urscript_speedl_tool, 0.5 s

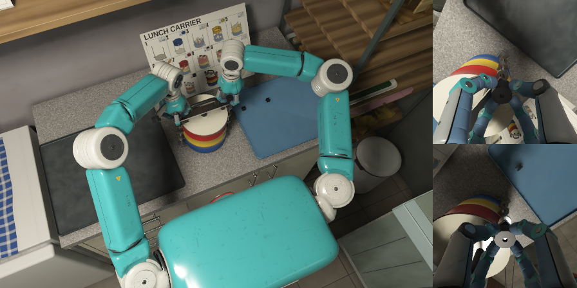R 48 948 640, 0 100 0, 46 0 -89, 23, tips 0 -18 123, 18 0 123, 0 18 123, -18 0 123. L -135 948 567, -1 100 0, -96 0 -27, 25, tips 0 17 123, 22 0 123, 0 -22 123, -17 0 123. Base. Camera 1156, 0 90 44, 100 0 0

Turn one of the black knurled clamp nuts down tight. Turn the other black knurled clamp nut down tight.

speedl(in_tool([0.000, 0.000, 0.000, 0.00, 0.00, 2.05]), a=5) # right
rq_move(244) # right
set_thumb([0.000, 0.038, -0.037]) # right
set_index([-0.044, 0.000, -0.057]) # right
set_middle([0.000, -0.046, -0.061]) # right
set_ring([0.045, 0.000, -0.057]) # right
speedl(in_tool([0.002, -0.001, 0.003, 0.00, 0.00, 2.07]), a=5) # left
rq_move(244) # left
set_thumb([0.000, -0.058, -0.053]) # left
set_index([-0.092, 0.000, -0.079]) # left
set_middle([0.000, 0.091, -0.080]) # left
set_ring([0.082, 0.000, -0.086]) # left
set_base([0.000, 0.000, 0.000])
